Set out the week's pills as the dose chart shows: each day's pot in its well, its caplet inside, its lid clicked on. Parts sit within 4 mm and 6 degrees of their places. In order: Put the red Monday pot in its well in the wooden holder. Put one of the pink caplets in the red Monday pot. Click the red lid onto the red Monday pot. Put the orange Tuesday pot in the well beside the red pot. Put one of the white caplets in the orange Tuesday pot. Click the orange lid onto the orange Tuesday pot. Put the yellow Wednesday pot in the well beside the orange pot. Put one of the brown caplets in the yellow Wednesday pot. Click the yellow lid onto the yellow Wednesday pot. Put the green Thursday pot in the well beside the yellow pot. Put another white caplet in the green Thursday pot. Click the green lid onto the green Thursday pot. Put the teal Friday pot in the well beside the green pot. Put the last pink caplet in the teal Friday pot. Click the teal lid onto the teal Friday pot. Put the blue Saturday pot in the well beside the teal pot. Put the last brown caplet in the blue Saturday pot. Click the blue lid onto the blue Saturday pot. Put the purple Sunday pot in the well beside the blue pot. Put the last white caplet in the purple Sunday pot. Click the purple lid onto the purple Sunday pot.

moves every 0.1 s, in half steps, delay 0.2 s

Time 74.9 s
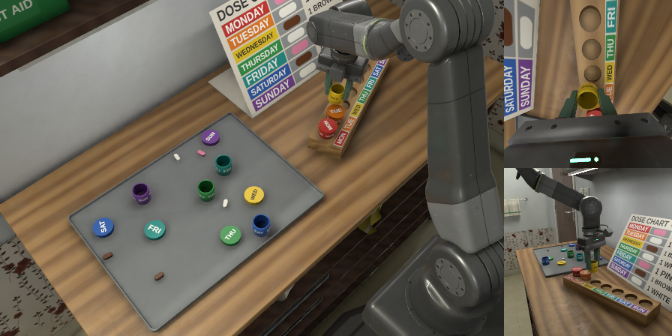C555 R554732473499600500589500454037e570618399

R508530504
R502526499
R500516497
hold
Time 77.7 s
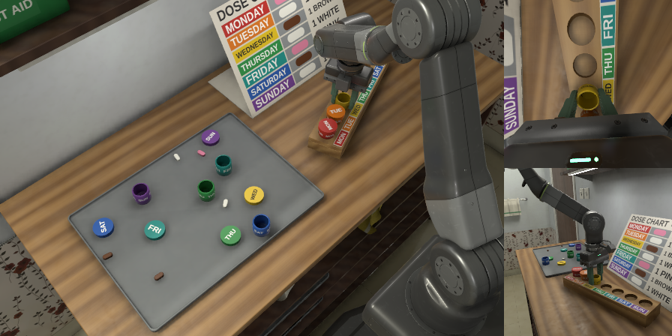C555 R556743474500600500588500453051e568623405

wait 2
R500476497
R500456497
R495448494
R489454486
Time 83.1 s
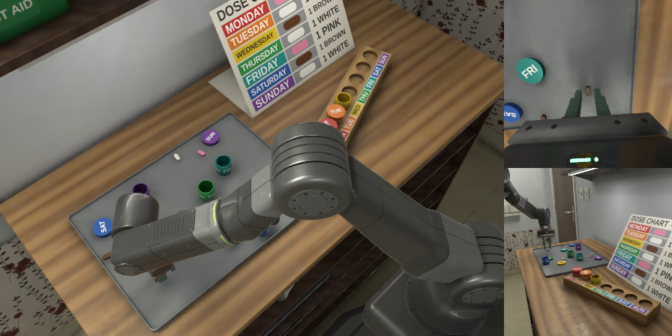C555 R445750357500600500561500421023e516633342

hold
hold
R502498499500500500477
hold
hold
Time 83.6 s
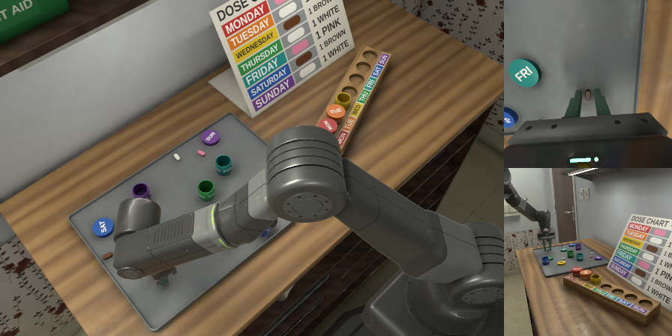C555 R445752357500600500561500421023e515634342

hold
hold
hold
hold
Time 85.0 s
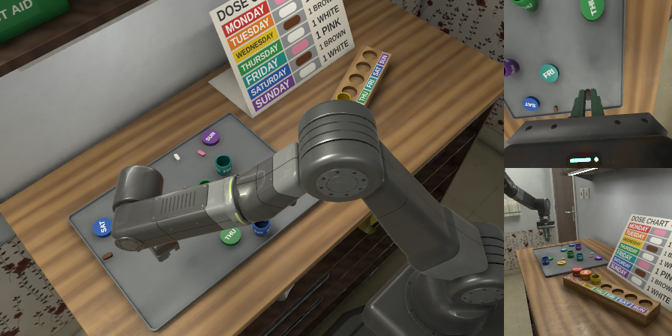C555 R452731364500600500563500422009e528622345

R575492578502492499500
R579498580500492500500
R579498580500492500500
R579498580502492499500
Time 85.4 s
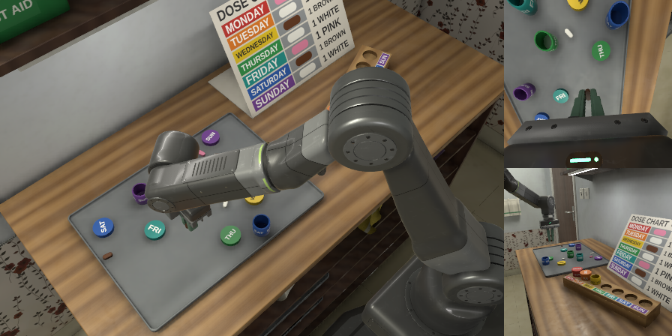C555 R467729381500600499567500426009e537616352

R579498580502490499500
R579500580500492500500
R579498580500492500500
R579498580502492499500
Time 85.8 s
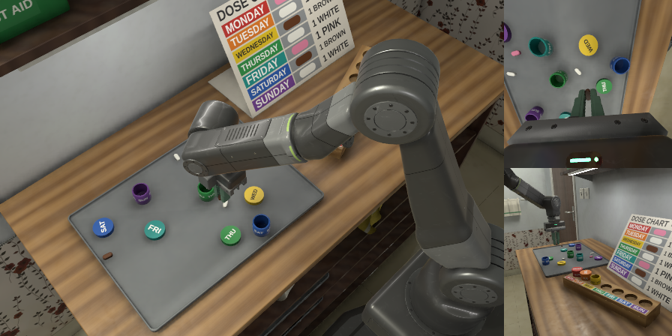C555 R484729398500600499572500431009e545612360

R578498579503492500500
R578498579503492500500
R578498579500492500500
R579500580500492500500
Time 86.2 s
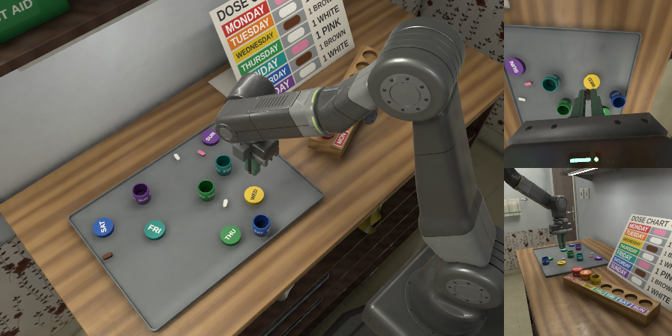C555 R502729417499600500577500436009e552610367

R579500580502492499500
R578498579502490499500
R578498579502490499500
R578498579502492499500
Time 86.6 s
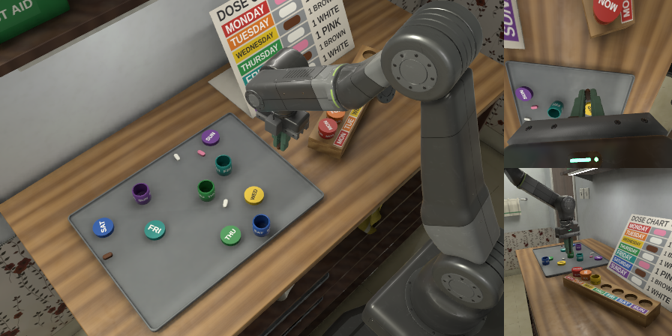C555 R517729433499600499580500440009e558610375

R578498579502492499500
R576498580500492500500
R578500579500492500500
R578500579502492499500
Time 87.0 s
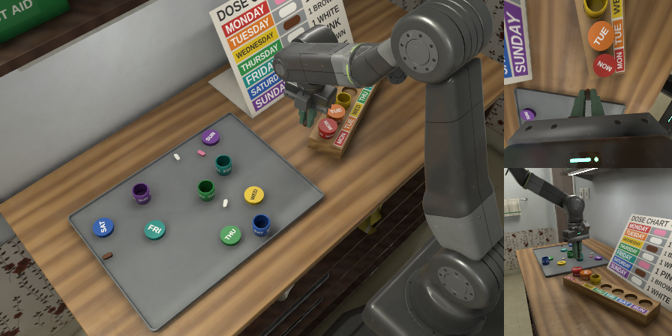C555 R533729450500600499584500446009e563612385

R575500576502492499500
R568502569502492499500
R558508561502494499500
R545516544500496500500
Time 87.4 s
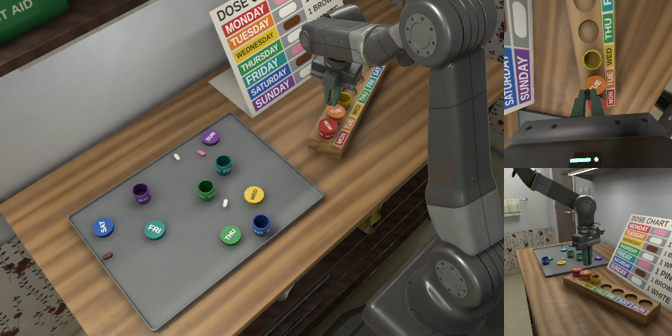C555 R551730468500600500587500451009e568615395

R531522529
R517524515502498499500
R505524503
R500514497
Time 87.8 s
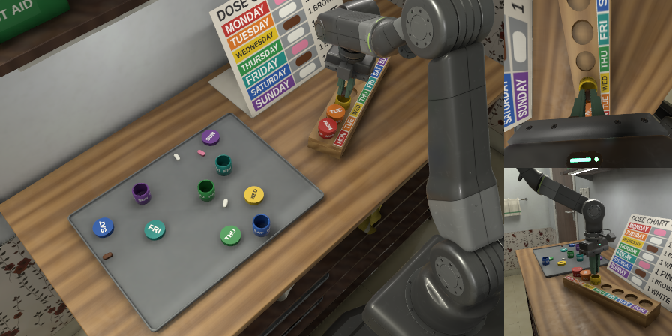C555 R556734474500600499588500453009e570619402

hold
hold
hold
hold
R498500497
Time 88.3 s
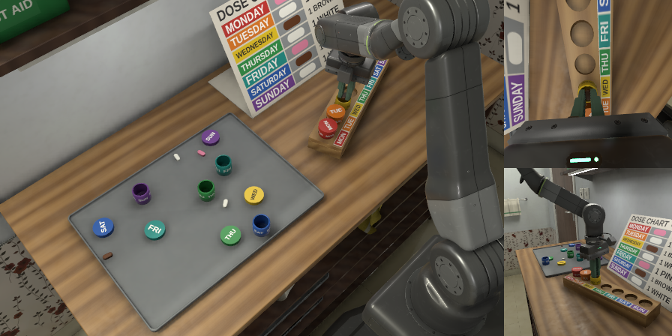C555 R556736474500600500588500453009e570620402

hold
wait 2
R500498497501500502510
R500498497501500502508
R500498497500500500500
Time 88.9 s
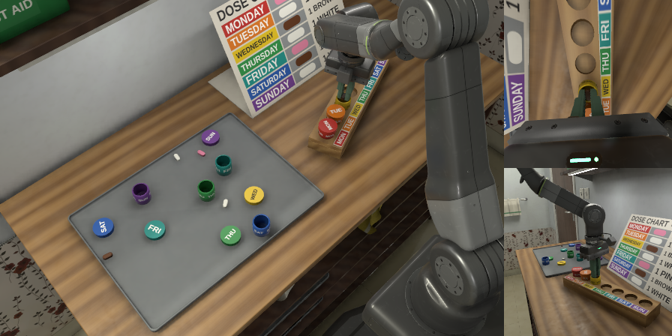C555 R556736474500600500588500453009e569620402

hold
hold
hold
hold
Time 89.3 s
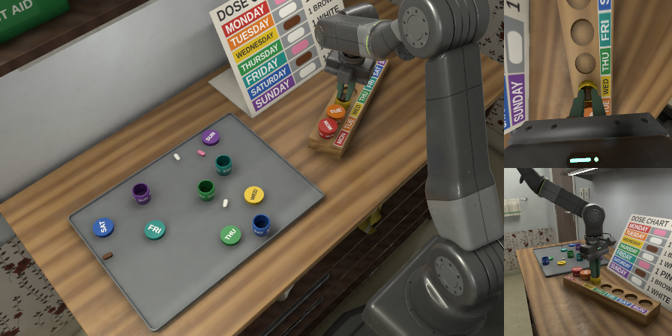C555 R556736474500600500588500453017e569620402

hold
hold
hold
R494482492
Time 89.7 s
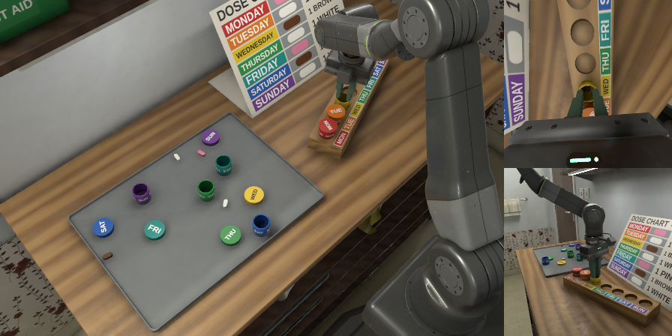C555 R556736474500600500588500453017e569620402

R486468483500498500500
R470464462500494500500
R452472443500492500500
R437482427500490500500
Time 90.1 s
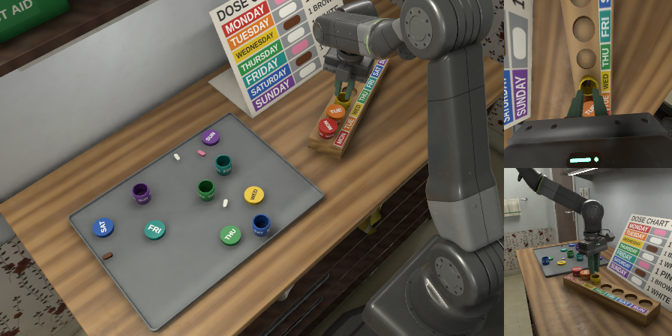C555 R551731469500600500590500456017e569617398

R428490419500488500540
R426496416500488500540
R424498414500488500540
R424498414500488503530
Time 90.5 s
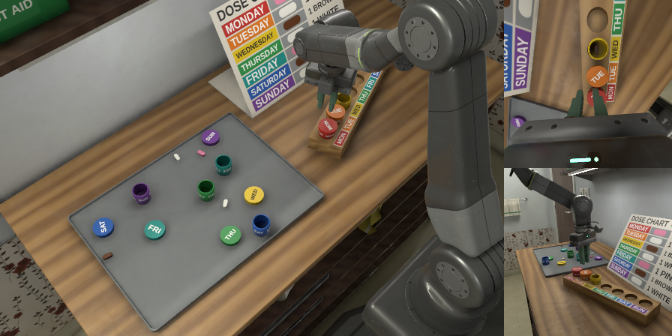C555 R536729452500600500593500463040e565612387

R424498414498486501500
R426500413498486501500
R424500414500488500500
R427500415500488500500
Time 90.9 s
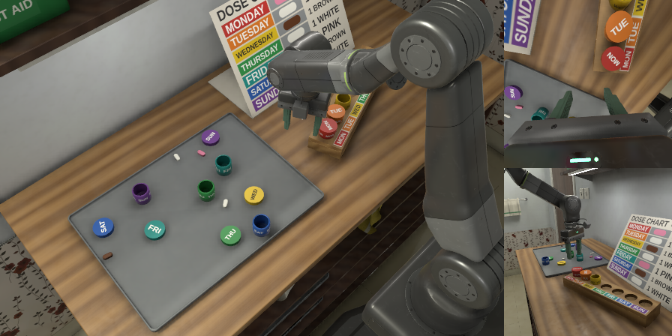C555 R520729433500600500596500473059e560610377

R427500418498488501500
R432506421498488501500
R437514427498490501500
R449524439498492501500
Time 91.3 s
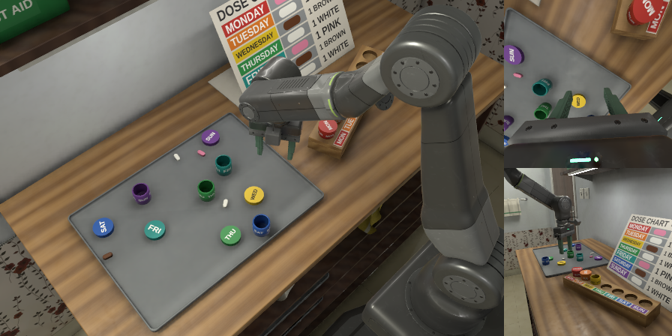C555 R506730418500600500598500480059e554610368

R460530453500492503500
R476530470
R490526487500498500500
R498514497
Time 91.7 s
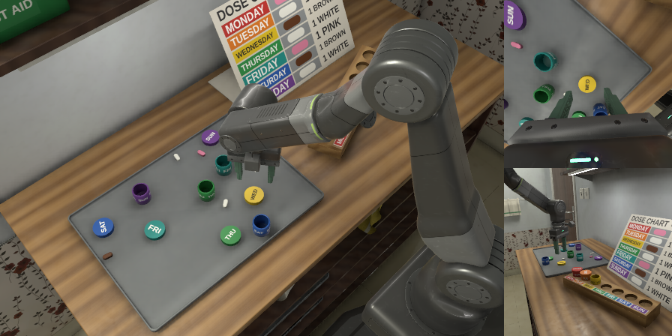C555 R497736408500600500599500485059e547612365

R502504499
hold
hold
hold
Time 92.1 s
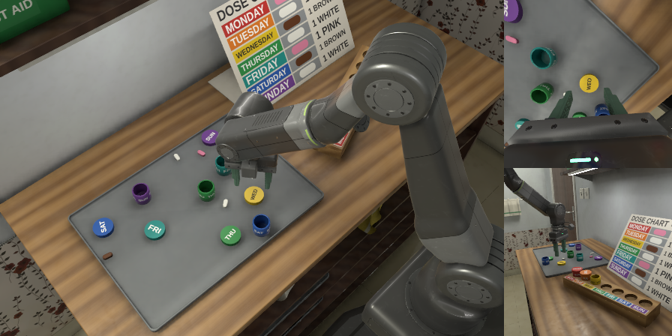C555 R496738407500600500599500486059e546613366

hold
R503498500
R504498502
hold
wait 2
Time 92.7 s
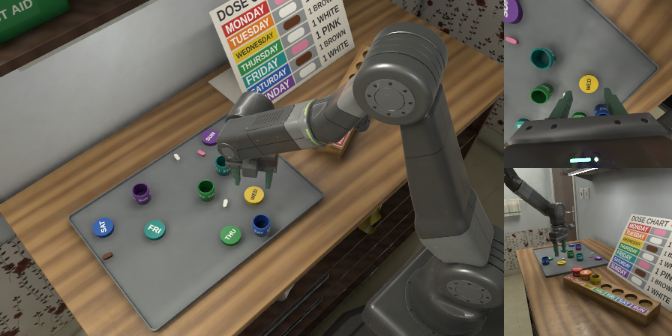C555 R496738408500600500599500486059e546613366

R504520499
R506542501
R506554501
R503550500
R503540500
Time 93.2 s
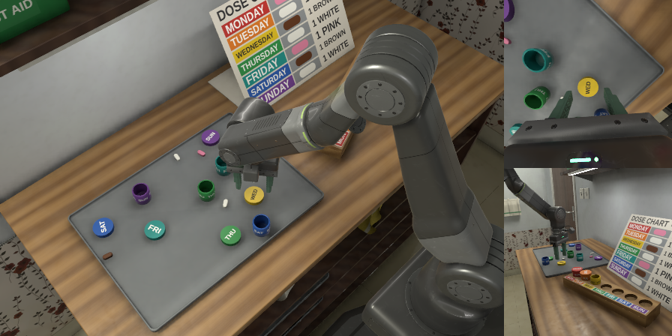C555 R497745408500600500599500486059e542616368

R502528499
R503514498
hold
hold
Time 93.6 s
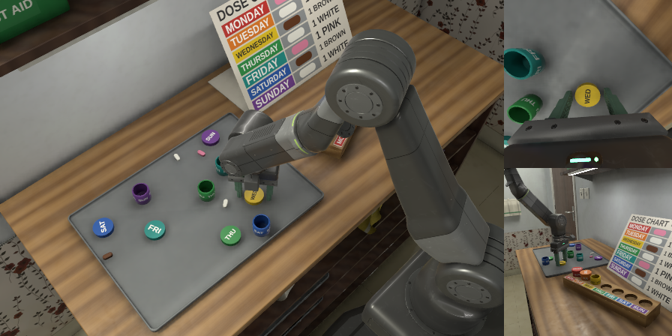C555 R497752408500600500599500486059e538619370

R501498502500500500460
R501498502500500500460
R502498499500500500460
hold
R502498499500500500460
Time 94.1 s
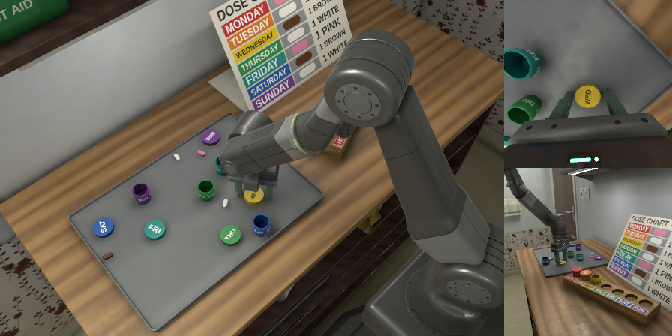C555 R497752408500600500599500486051e538619370

R503500500501500502490
R503500500501500502490
R502498499500500500490
hold
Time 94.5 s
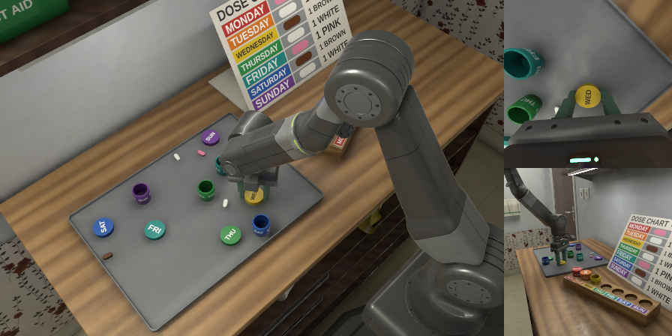C555 R497752408500600500599500486045e538619370

hold
hold
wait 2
R503474500
R503450500
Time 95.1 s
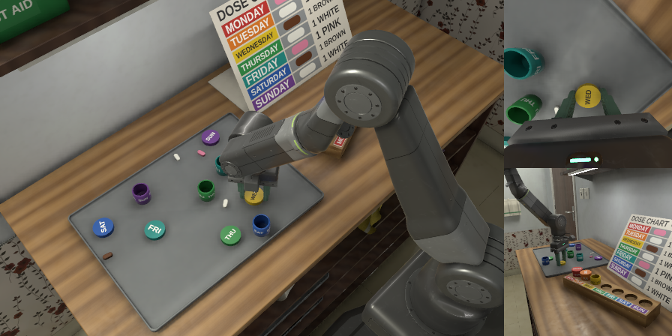C555 R497752408500600500599500486045e538619370

R504430502
R508426507
R521430519500504500500
R535444534500506500500
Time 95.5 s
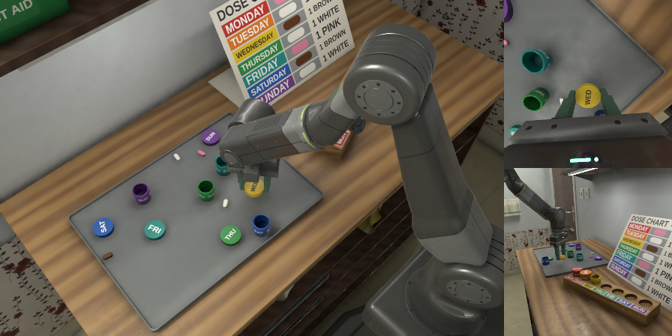C555 R497739409500600500599500486045e546613367

R549460553500508500500
R562472568500510500500
R571486576500512500500
R575494581500512500500
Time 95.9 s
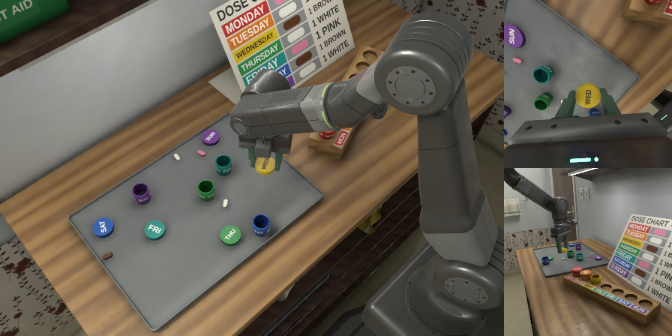C555 R507730419499600500598501480045e555609369

R577500582500512500500
R577500582502512499500
R576498583502512499500
R575498581502512499500
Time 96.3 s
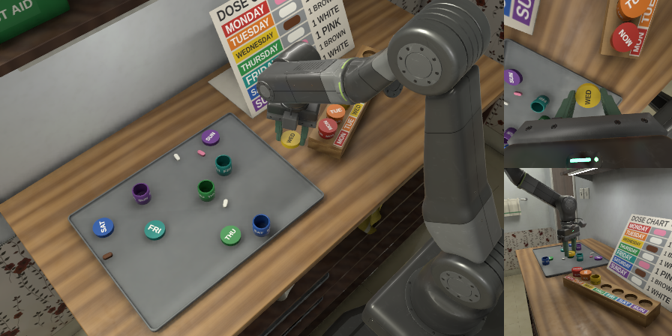C555 R523729437499600499596501471045e560610378

R575500581502514499500
R575500581502514499500
R575498581500512500500
R572500578500512500500
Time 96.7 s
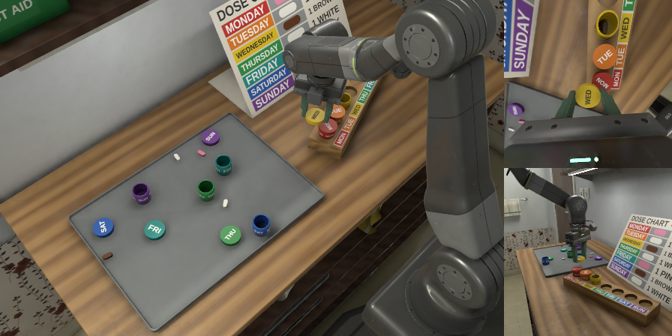C555 R539729455499600500592500462045e565612387

R565502569502510499500
R555508556502508499500
R540512540502506499500
R526516526500504500500
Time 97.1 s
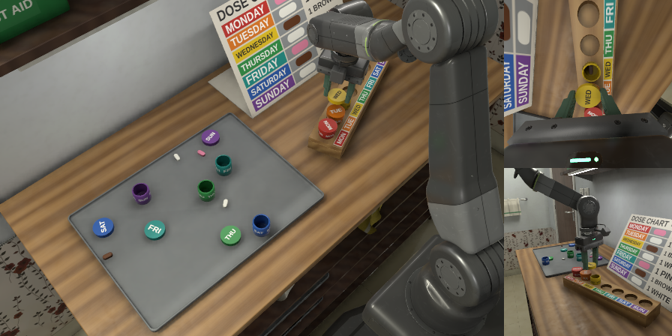C555 R553730470499600500589500455045e570617397

R513520513
R504522502502502499500
R500514497
hold
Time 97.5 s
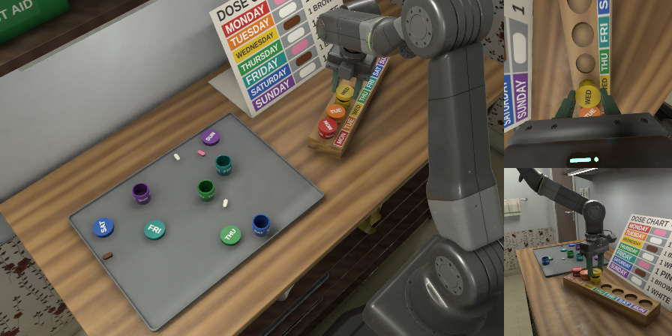C555 R556735474500600500588500453045e570619402

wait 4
R498498497
hold
hold
R500498497
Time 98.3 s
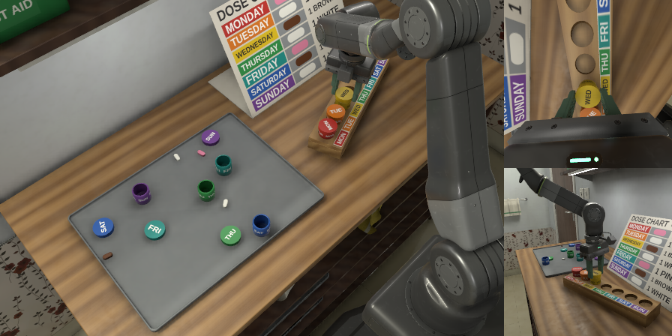C555 R556735474500600500588500453045e570620402

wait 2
R500506497
R500512497
R500516497
R502516499
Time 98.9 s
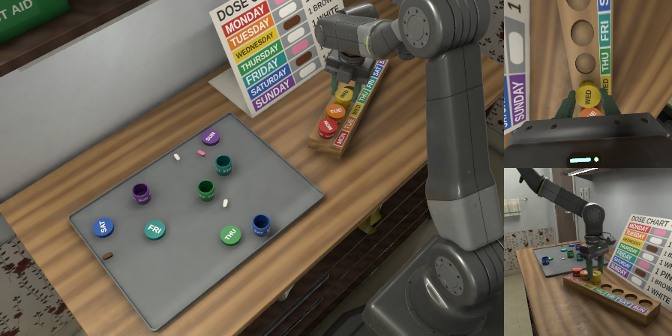C555 R556737474500600500588500453045e569620402

R502516499
R500516497
R500518497
R500514497
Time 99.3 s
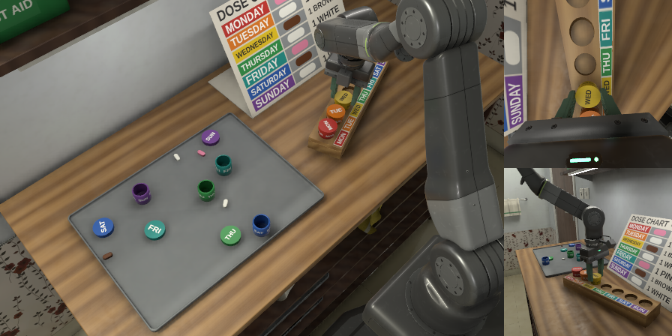C555 R556739474500600500588500453045e569621404

R500508497498500501500
R500500497
R500496497
R500492497
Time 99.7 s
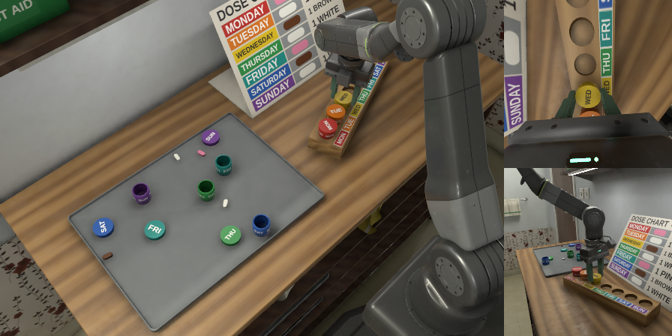C555 R556739474500600500588500453045e569621404

hold
R500494497
hold
hold
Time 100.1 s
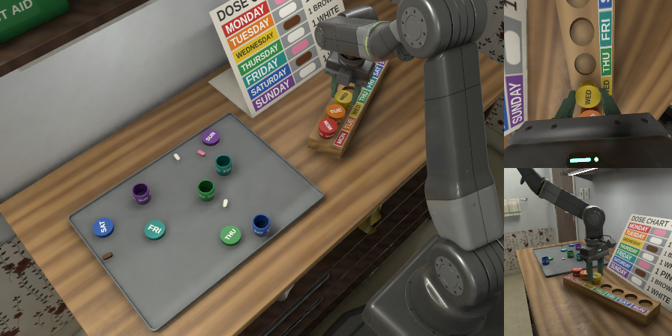C555 R556738474500600500588500453045e569621403

R499502498
R499506498500500500512
hold
hold
hold
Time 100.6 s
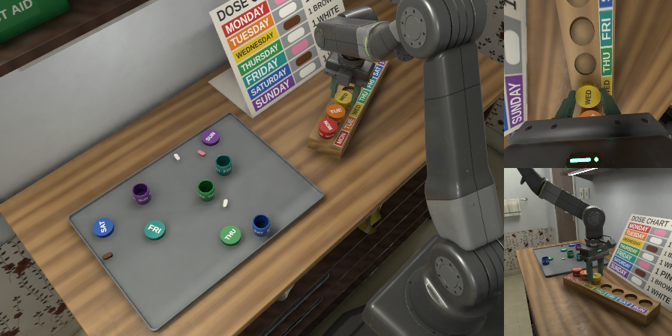C555 R556738474500600500588500453045e569621404

hold
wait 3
R500480497
R498464494
R482458484500496500500
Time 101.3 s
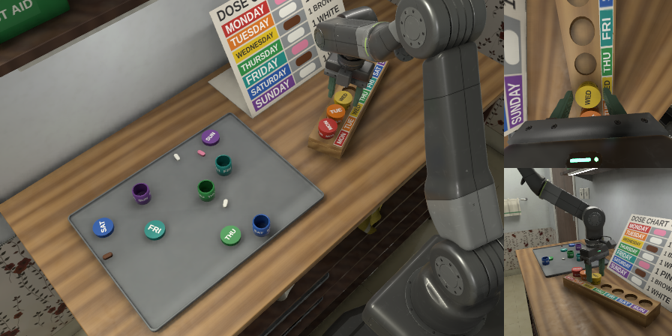C555 R556738474500600499588500453057e569620403

R464464470500494500500
R438474454500492500500
R423484441500490500500
R414492433500488500500
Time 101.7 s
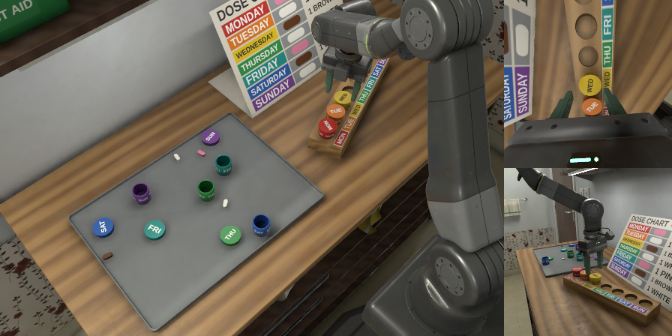C555 R550730470499600500589500455057e568616396

R411496430500486500496
R408498430500486500500
R407498431500488500500
R410498431498488501500
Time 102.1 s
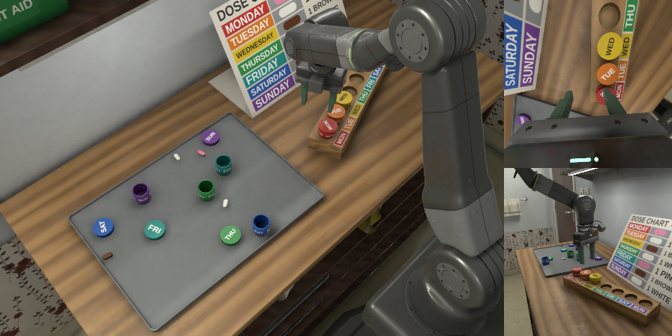C555 R532729456500600500593500464057e560614387

R411500430500486503500
R410500431501486502500
R410498431500488500500
R410498431498488501500
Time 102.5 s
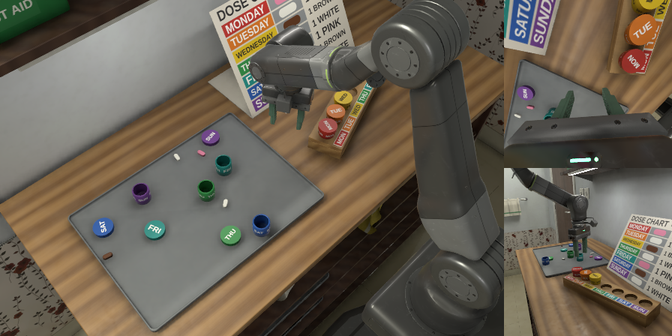C555 R512729441500600500596500473053e553614380

R410500431498488501500
R410500431498488501500
R412500432498486501500
R416506436501486502500
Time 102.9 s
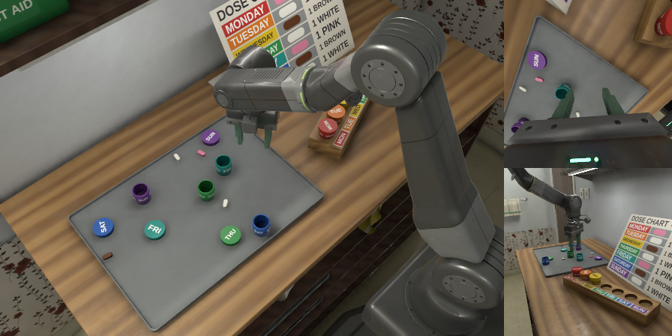C555 R490729425500600500599500483053e544616373

R423512441501490502500
R436522451498492501500
R452528462498492501500
R473532478
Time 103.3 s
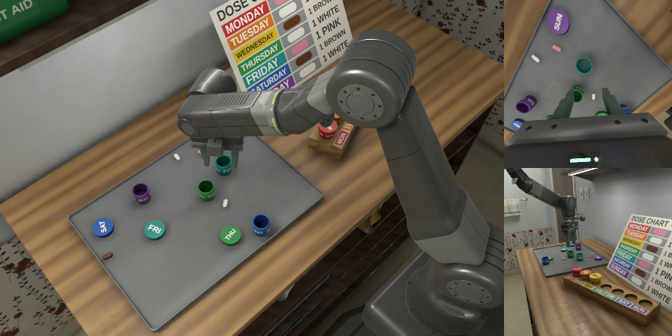C555 R473732412500600500600500491053e535620368

R488526489
R499514498
hold
hold
